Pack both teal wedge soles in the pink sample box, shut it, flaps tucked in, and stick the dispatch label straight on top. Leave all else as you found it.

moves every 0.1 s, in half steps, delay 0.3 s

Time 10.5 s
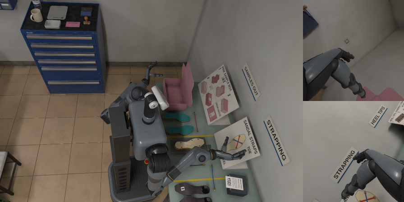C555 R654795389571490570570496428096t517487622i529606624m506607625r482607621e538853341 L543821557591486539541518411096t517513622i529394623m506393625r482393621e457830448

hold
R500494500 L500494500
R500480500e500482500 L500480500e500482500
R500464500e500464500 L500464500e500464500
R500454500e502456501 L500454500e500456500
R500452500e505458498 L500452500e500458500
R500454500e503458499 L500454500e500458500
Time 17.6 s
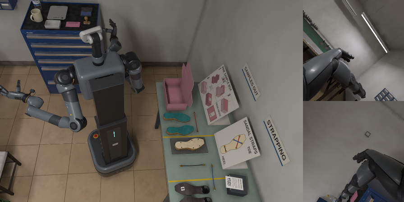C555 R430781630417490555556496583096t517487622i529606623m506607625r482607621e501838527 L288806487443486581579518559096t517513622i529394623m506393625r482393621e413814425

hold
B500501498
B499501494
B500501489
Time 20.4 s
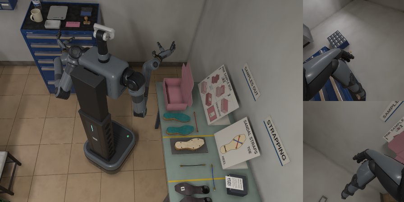C555 R559780578503490599600496496096t517487622i529606623m506607625r482607621e509838463 L363806625539486591591518464096t517513622i529394623m506393625r482393621e376815486

B500502419
B501502422
B501502425
B501502427
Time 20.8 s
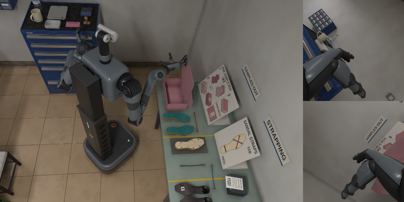C555 R576780549525490596597496474096t517487622i529606623m506607625r482607621e503838451 L395806639558486580581518444096t517513622i529394623m506393625r482393621e377815499

B501502430
B502502435
B502502440
L499500502 B502503444
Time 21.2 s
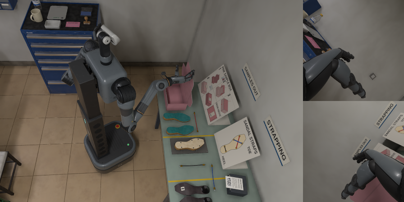C555 R586780517547490588588496453096t517487622i529606623m506607625r482607621e492838438 L431806645575486565566518427096t517513622i529394623m506393625r482393621e381815514

B502503447
B502503452
R500500500 L498500499 B502503457
B501503462
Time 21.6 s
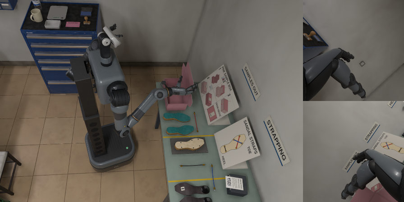C555 R589780491562490578578496438096t517487622i529606623m506607625r482607621e481838430 L459806645585486550552518417096t517513622i529394623m506393625r482393621e386815525

B501503467
R499500502 B501503474
L497500501 B502503480
R501500503 B502503485
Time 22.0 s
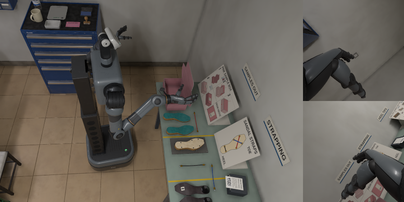C555 R587780470572490569569496427096t517487622i529606623m506607625r482607621e471838424 L480806641592486538540518410096t517513622i529394623m506393625r482393621e393815534

B501503490
hold
L498498499
hold
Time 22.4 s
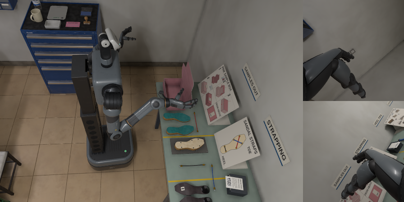C555 R587780464575490565565496424096t517487622i529606623m506607625r482607621e469838423 L487806639593486533536518408096t517513622i529394623m506393625r482393621e395815536

hold
hold
hold
hold
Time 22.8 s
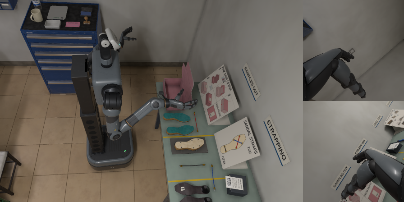C555 R586780463575490565565496424096t517487622i529606623m506607625r482607621e468838423 L488806639593486533535518408096t517513622i529394623m506393625r482393621e395815536

hold
B500500500
Rr501492501
Rr503463497
Rr505438472
Rr504447451
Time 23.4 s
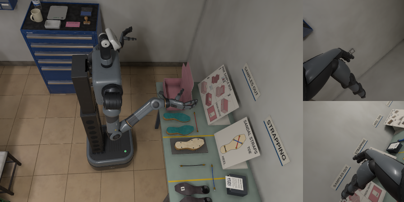C555 R587780464575490565565496424096t517487622i529606623m506607625r482607621e469838423 L487806639593486533535518408096t517513622i529394623m506393625r482393621e395815536

Rr502473455
Rr500494476
hold
Rr500500495
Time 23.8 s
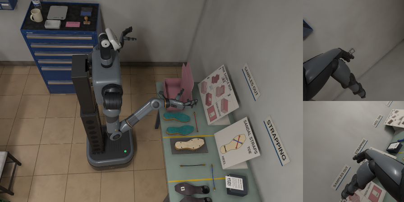C555 R587780464575490565565496424096t517487622i529606623m506607625r487542584e469838423 L487806639593486533535518408096t517513622i529394623m506393625r482393621e395815536

Rr500501496
L504496500498502495500
L511490500492506486500
L518484498487510478500
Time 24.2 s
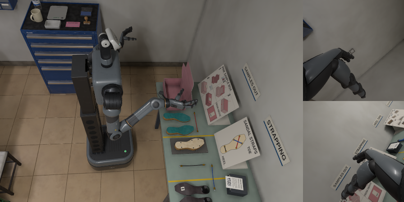C555 R587780464575490565565496424096t517487622i529606623m506607625r487540570e469838423 L488806639593486533535518408096t517513622i529394623m506393625r482393621e395815536

L524476498480512467500
L530470499475516459500
L536466496470522450500e505508538
L539464498463526444500e505506544
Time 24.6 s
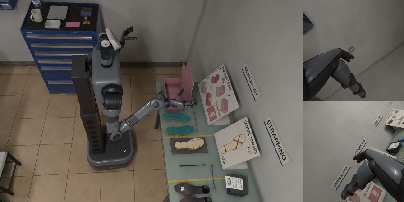C555 R587780464575490565565496424096t517487622i529606623m506607625r487541567e469838423 L490803639593477529532507405096t517513622i529394623m506393625r482393621e396816539

L542462501457528439500e510510547
L544462502450532434500e515510551
L550464504443536430500e518510556
L554468505435540429500e521510559
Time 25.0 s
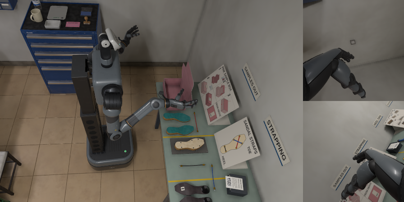C555 R587780464575490565565496424096t517487622i529606623m506607625r487541567e469838423 L497796638585452524515478404096t517513622i529394623m506393625r482393621e397817545

L557476507429542428500e524508560
L564482505424544429500e528506562
L570490503418544433500e532502563
L577498499412546437500e533498566
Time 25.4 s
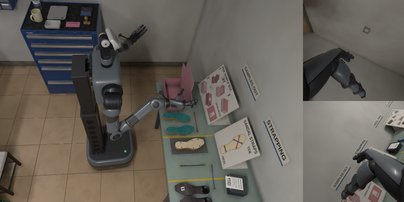C555 R587781464575490565565496424096t517487622i529606623m506607625r487541567e469838423 L508786640555424534461440430096t517513622i529394623m506393625r482393621e402820561

L586506492409548440500e537492567
L591514485405546445500e537488567
L593518475402546453500e539484568
L594522465400544460500e537478567
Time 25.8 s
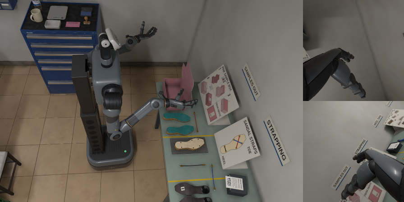C555 R587780464575490565565496424096t517487622i529606623m506607625r487541567e469838423 L522784641536431563420443483096t517513622i529394623m506393625r482393621e408820572

L592526453399542468500e538474563
L587526445400540477500e540470560
L580526440404536483500e539468555
L573526438405532490500
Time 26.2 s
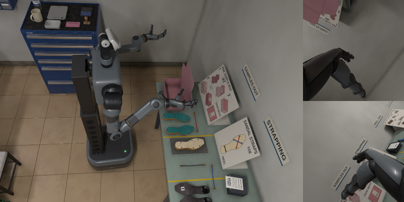C555 R587780464575490565565496424096t517487622i529606623m506607625r487541567e469838423 L542790637544474586410487542096t517513622i529394623m506393625r482393621e417818586

L562524438410528496500
L551522438416522501500
L542520439423518505500e531464537
L534518442428516509500e527460536
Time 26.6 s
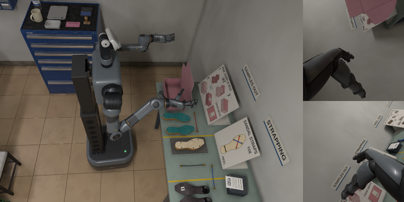C555 R587780464575490565565496424096t517487622i529606623m506607625r487541567e468838423 L563799621567533566427542554096t517513622i529394623m506393625r482393621e428810600

L527514450436512510500e523466530
L521512456445508511500e521470523
L515510465453506510500e518472520
L511508470460504509500
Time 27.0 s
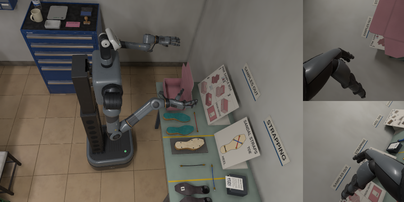C555 R587780464575490565565496424096t517487622i529606623m506607625r487541567e469838423 L572804607571564529430564532096t517513622i529394623m506393625r482393621e434803607

L508506478469504508500
L506502483476502506500
L504502491485500505500
hold
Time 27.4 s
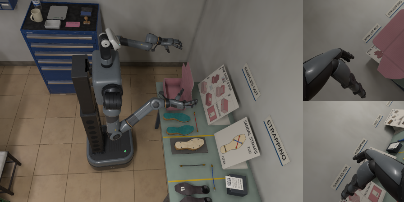C555 R587781464575490565565496424096t517487622i529606623m506607625r487541567e469838423 L575807599566575502426566512096t517513622i529394623m506393625r482393621e438798610

hold
hold
R500502500
R504510508500502504500
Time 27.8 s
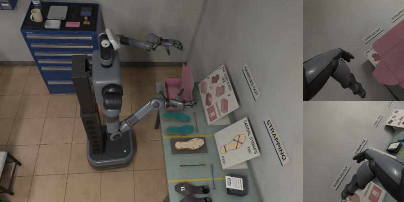C555 R587780464575490565565496424096t517487622i529606623m506607625r487541567e469838423 L576807597564577495424564506096t517513622i529394623m506393625r482393621e439798611

R510524519500504513500e513500505
R514542531498506523500e523500502 L500500500
R512558541495508530500e529500507
R507568550492512533500e534500513
R500574556489514536500e539498515
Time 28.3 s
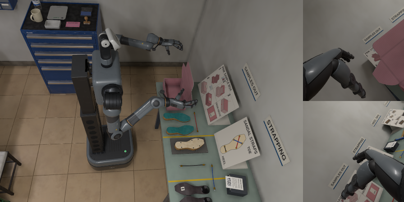C555 R589786467578498563563502422096t517487622i529606623m506607625r487541567e471838424 L576807597564577495424564507096t517513622i529394623m506393625r482393621e438798611

R490578556483514539500e545498517
R478574552479516539500e545496517
R469568544478516537500e543494516
R463558535478516530500e539494515
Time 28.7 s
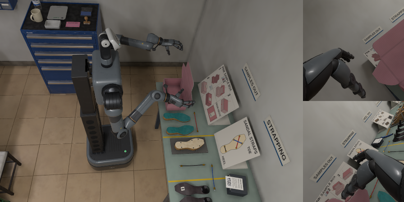C555 R589801477581520555554510417096t517487622i529606623m506607625r487541567e477838427 L576807597564577495424564507096t517513622i529394623m506393625r482393621e438798611

R463548525478516526500e533494515
R466534517480514520500e527494512
R473522509484510513500e520496510
R483512504491506507500e511498504
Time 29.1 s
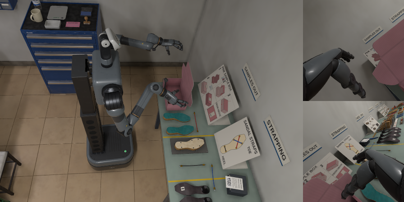C555 R582816486578548539541508409096t517487622i529606623m506607625r487541567e486837430 L576807597564577495424564507096t517513622i529394623m506393625r482393621e438798611

hold
hold
R501500498
hold
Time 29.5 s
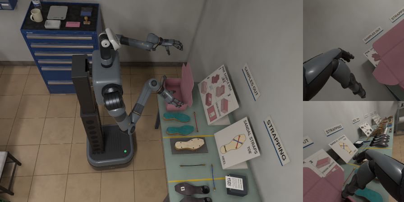C555 R577821487576558529534502406096t517487622i529606623m506607625r487541567e490836432 L576807597564577495424564507096t517513622i529394623m506393625r482393621e438798611

R498502499499500502500t500502501i500498501m500498500
R493522495497506507500t500503501r500500499 L498498499500502500500
R489546489497512514500t500512503i500494502m500494501r500500497
R484564485494516521500t500502501i500497501m500496500r500499500
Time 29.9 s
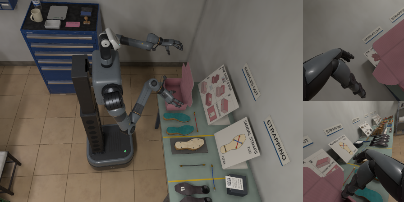C555 R577821487576558529534502406096t517487622i529606624m506607625r487541567e490836432 L576807597564577495424564507096t517513622i529394623m506393625r482393621e438798611

R481576482493520525500t500504500i499494500m500494499r500500501e483506517
R481584482492522527500t500503500i499492500m500491500e484504520
R485588484492520527500t500507500i499491499m500494500e483504522
R491594490496516526500t500505500i500497499m500495500e487502523
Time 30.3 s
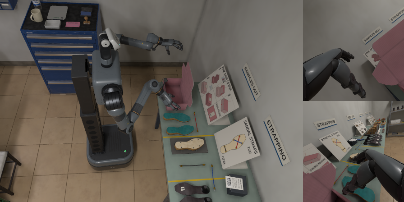C555 R573835484569570518522502403090t517494624i528600625m506601625r487540566e486837435 L575807597564577494424564507096t517513622i529394623m506393625r482393621e438797611

R499594497498510527500t500504500i500496500m500495500e493500523
R505580504500504522500t500504500m500495500e501498520
R508562507503502516500t500504500i500497500m500498500r500500499
R507536505501500509500t500514500i499492500m500494499r500500497
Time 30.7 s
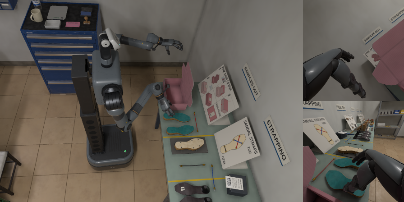C555 R571853481558581508511502401076t517500624i528592624m506594624r487540567e484838439 L576807597564577494424564507096t517513622i529394623m506393625r482393621e438797611

Rt500502500i500499500m500499500r500499500
Rr500500501
hold
R501502498
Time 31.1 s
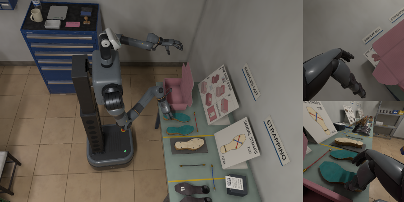C555 R572864482549587507509503400060t517510624i527585625m506587624r487540565e484837442 L576807597564577494424564507096t517513622i529394623m506393625r482393621e438797611

R510518502499500508500
R520536503499500515500
R526546505500498517500t500504500i500498500m500498500r500500499
R524548505500498517500t500501500i500499500r500499500
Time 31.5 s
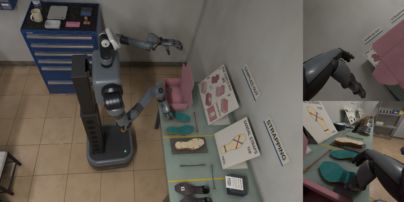C555 R572865482548587507509503400067t517505624i527588625m506589625r487540567e484837442 L576807597564577494424564507096t517513622i529394623m506393625r482393621e438797611

R516536502500500513500t500506500i499494500m500493500r500499500
R508524501499500504500t500510500i499489500m500488500
R502516501t500511500i499489500m500488500
R500508500t500510500i499490500m500493500r500501500
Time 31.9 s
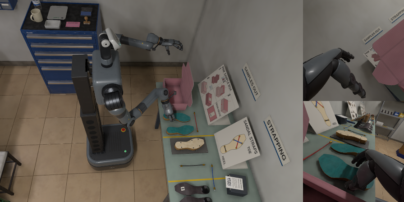C555 R577875483537593507509504400064t517507624i527587625m506587625r487540567e489836447 L576807597564577494424564507096t517513622i529394623m506393625r482393621e438797611

Rt500498500i500499500m500499500
Rt500506499i500497499m500497499r500501499
Rt501515497i500493498m500493498r500500497
Rt501521496i499491498m500491497
